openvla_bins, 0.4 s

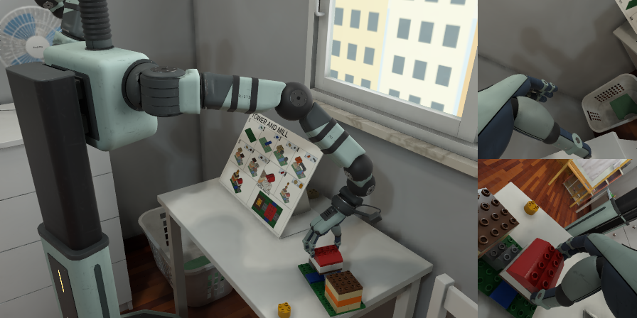R 221 237 1129, 1 91 42, -96 13 -24, 58, tips 12 3 105, 20 73 105, 5 73 105, -8 36 47. L -476 -345 1483, 1 90 43, -67 33 -67, 81, tips 13 10 103, 18 -89 104, 3 -90 105, -11 -90 102. Base. Camera 792, -1 -90 -43

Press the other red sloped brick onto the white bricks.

128 134 131 128 128 128 135 127 129 128 128 128 129 128 128 128 128 128 128 128 128 129 128 128 128 255 128 128 128 128 128 128 128 128 128 128 128 128 128 128 128
